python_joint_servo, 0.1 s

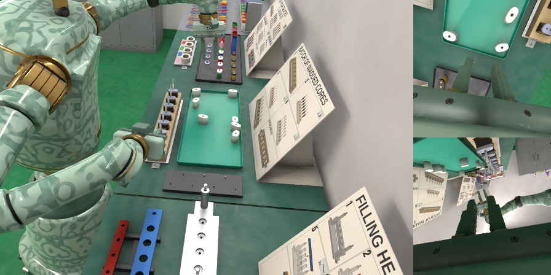R joints -32 66 45 135 152 -64 136, 359 -242 167, 26 91 -33, -96 28 1, 18. L joints 113 49 -86 99 -118 112 -81, 542 233 170, 7 -12 -99, -99 8 -8, 30. Torso joints 226. Base. Camera 416 -938 678, 9 79 -60, 100 -7 5
right.servo_j([-0.564, 1.148, 0.789, 2.363, 2.647, -1.121, 2.365])
right.gripper.move(0.018)
left.servo_j([1.966, 0.855, -1.504, 1.723, -2.054, 1.957, -1.410])
left.gripper.move(0.030)
torso.move(0.226)
base.move(0.000, 0.000, 0.000)

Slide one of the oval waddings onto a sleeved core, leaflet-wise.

right.servo_j([-0.564, 1.146, 0.789, 2.361, 2.649, -1.125, 2.363])
left.servo_j([1.966, 0.853, -1.505, 1.723, -2.055, 1.958, -1.409])
base.move(0.000, 0.000, -0.051)
